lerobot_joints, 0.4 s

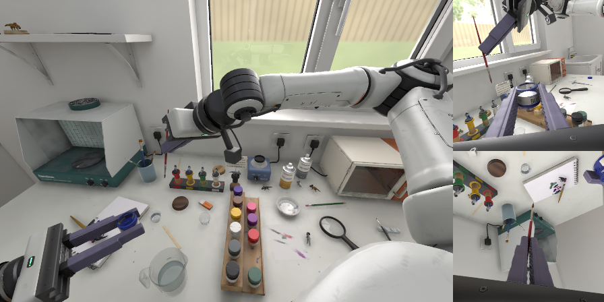R joints 119 57 -104 126 -111 53 -101, 531 -136 344, 70 34 -63, -17 93 32, 5. L joints 34 41 -45 102 -45 48 -79, 430 -11 252, 0 -100 0, -100 0 0, 36. Torso joints 333. Base. Head -35 34. Camera 143 -51 581, 68 -47 -56, -57 -82 0
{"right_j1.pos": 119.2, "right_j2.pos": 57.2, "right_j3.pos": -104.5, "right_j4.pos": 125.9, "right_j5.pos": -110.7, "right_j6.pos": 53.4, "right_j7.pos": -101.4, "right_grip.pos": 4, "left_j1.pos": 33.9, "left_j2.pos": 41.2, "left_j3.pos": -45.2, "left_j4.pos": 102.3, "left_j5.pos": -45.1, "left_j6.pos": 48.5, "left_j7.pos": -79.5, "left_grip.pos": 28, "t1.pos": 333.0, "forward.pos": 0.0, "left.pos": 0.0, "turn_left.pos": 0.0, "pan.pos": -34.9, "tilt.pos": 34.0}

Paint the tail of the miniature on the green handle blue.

{"right_j1.pos": 124.4, "right_j2.pos": 54.2, "right_j3.pos": -98.6, "right_j4.pos": 128.1, "right_j5.pos": -93.3, "right_j6.pos": 48.7, "right_j7.pos": -129.9, "right_grip.pos": 0, "left_j1.pos": 33.8, "left_j2.pos": 41.1, "left_j3.pos": -45.2, "left_j4.pos": 102.2, "left_j5.pos": -45.1, "left_j6.pos": 48.5, "left_j7.pos": -79.6, "left_grip.pos": 0, "t1.pos": 333.9, "forward.pos": 0.0, "left.pos": 0.0, "turn_left.pos": 0.0, "pan.pos": -34.9, "tilt.pos": 34.0}
